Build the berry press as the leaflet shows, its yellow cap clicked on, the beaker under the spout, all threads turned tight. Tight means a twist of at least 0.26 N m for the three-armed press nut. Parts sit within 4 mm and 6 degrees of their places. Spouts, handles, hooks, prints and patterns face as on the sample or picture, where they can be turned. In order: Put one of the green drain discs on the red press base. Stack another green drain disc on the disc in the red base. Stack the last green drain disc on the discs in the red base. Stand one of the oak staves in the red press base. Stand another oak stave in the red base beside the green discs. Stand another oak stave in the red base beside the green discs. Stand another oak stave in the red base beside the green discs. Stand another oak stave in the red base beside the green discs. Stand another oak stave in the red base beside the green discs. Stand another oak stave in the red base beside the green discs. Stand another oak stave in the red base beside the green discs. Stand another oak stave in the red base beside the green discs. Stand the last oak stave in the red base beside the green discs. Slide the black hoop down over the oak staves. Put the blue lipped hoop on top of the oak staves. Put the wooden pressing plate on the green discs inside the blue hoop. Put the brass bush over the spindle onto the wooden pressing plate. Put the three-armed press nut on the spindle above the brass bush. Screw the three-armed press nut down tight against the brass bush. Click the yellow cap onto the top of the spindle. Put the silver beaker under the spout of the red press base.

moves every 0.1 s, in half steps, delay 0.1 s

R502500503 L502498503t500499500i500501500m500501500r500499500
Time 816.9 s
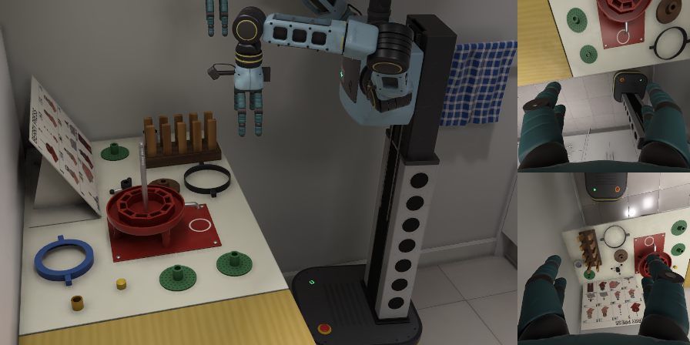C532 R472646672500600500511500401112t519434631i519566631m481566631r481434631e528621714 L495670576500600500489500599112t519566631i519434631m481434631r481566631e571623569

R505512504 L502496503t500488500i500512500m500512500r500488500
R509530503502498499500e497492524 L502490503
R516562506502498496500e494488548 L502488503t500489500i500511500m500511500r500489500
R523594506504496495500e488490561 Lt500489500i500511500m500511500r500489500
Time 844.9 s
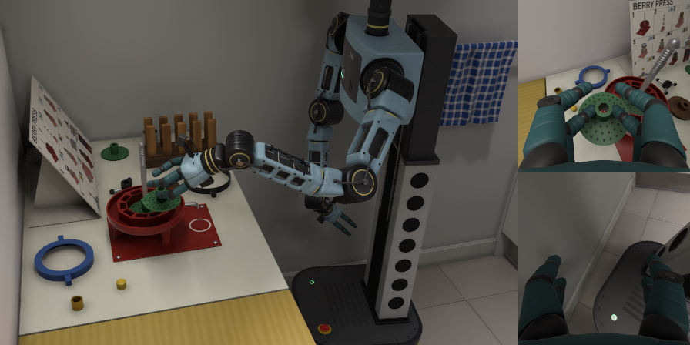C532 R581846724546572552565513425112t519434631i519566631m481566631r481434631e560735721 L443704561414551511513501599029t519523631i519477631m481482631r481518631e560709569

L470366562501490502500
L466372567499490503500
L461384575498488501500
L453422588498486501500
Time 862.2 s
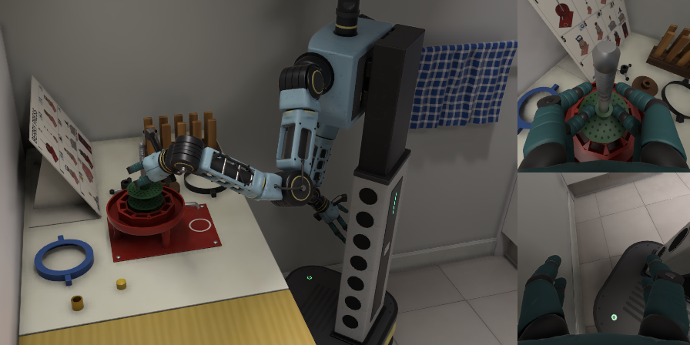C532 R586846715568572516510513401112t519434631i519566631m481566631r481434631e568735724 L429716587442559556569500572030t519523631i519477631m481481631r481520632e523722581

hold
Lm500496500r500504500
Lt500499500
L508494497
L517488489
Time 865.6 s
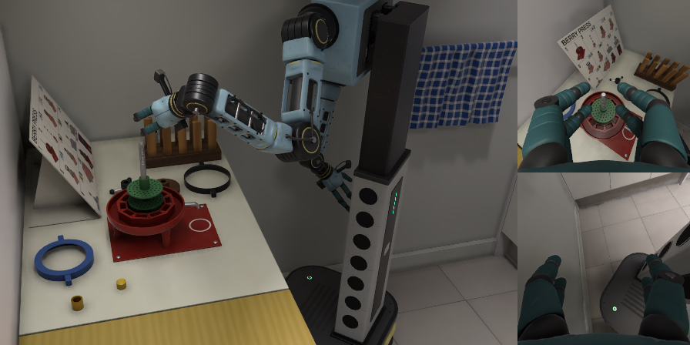C532 R586811715568572516510513401112t519434631i519566631m481566631r481434631e566702730 L438674579442559556569500572036t519526631i519474631m481475631r481526632e525687578

R501442502e499442498 L501442502e500442500
R500442500e499442498 L501440502e500442500
R501444502e501442497 L503442501e501444502
R500446500e502444492 L503444501e501444502
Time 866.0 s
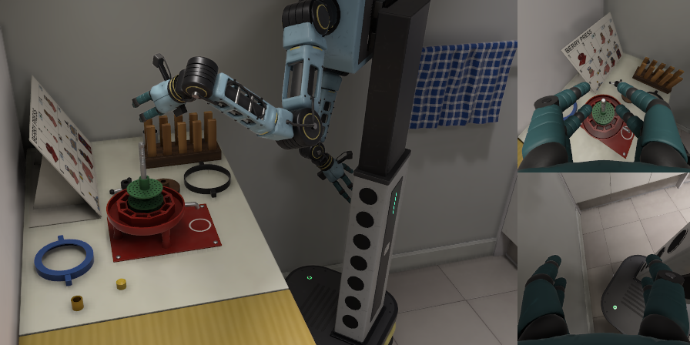C532 R586803715568572516510513401112t519434631i519566631m481566631r481434631e566693730 L438667579442559556569500572036t519526631i519474631m481475631r481526632e525678578

R503452501e507446471 L503450501e505446504
R503462501e510452454 L501462502e505454504
Re508468463 L501476502
hold
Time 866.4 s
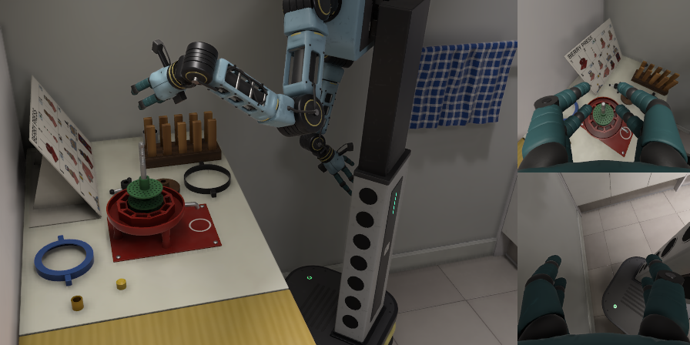C532 R586795715568572516509513401112t519434631i519566631m481566631r481434631e567685727 L438658579442559556569500572036t519526631i519474631m481475631r481526632e525669579

hold
hold
hold
hold
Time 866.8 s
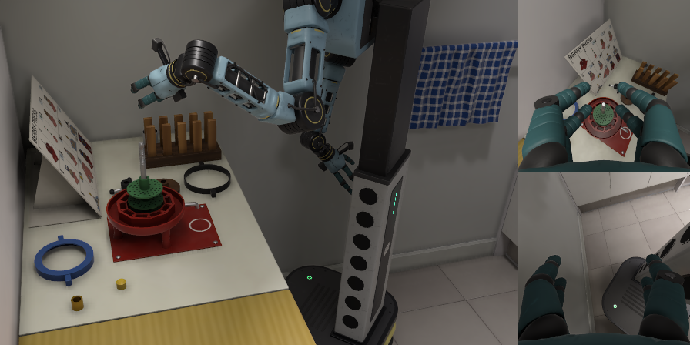C532 R587794715568572516509513401112t519434631i519566631m481566631r481434631e568683724 L438658579442559556569500572036t519526631i519474631m481475631r481526632e525667579

hold
L500506517500496500500
L496518537499490498500
L490538567495480496500
L484554593494472495500
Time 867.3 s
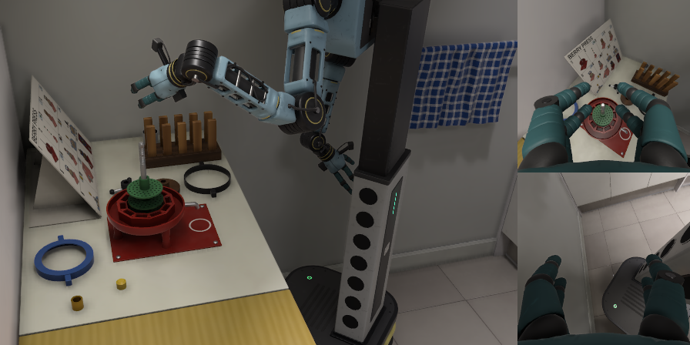C532 R587794715568572516510513401112t519434631i519566631m481566631r481434631e568683724 L437659580441559555568500574036t519526631i519474631m481475631r481526632e526668580

L481564610493468493500
L479568618494466492500
L479568621494464492500
L477568622496464491500
